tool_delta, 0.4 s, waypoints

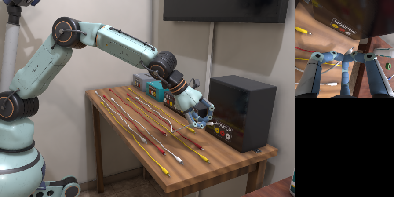R 200 341 764, 61 79 0, 29 -22 -93, 1, tips 0 -10 133, 5 2 130, -8 6 133. Base. Camera 436, 0 31 95, 100 -1 0

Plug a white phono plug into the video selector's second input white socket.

R496382466515508486499t500513491i488493490m517490485 B500500500
